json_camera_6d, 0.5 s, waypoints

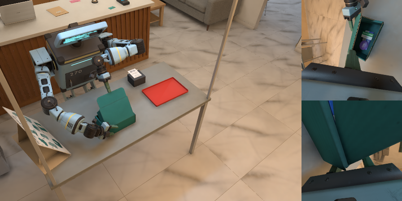R -252 206 1653, 59 8 81, 50 -82 -29, 50. L -280 -66 1605, 31 91 28, -54 -8 84, 0. Base. Camera 2178, 4 -72 -70
{"right": {"position": [-0.252, 0.206, 1.653], "rotation": [-0.638, -0.569, 0.518, 0.498, -0.819, -0.286], "gripper": 0.050}, "left": {"position": [-0.280, -0.066, 1.605], "rotation": [-0.787, 0.406, -0.464, -0.535, -0.076, 0.841], "gripper": 0.000}, "base": [0.000, 0.000, 0.000]}

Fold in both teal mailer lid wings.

{"right": {"position": [-0.252, 0.206, 1.653], "rotation": [-0.638, -0.570, 0.517, 0.499, -0.818, -0.286], "gripper": 0.050}, "left": {"position": [-0.294, -0.059, 1.636], "rotation": [-0.787, 0.403, -0.467, -0.527, -0.047, 0.849], "gripper": 0.000}, "base": [0.000, 0.000, 0.000]}
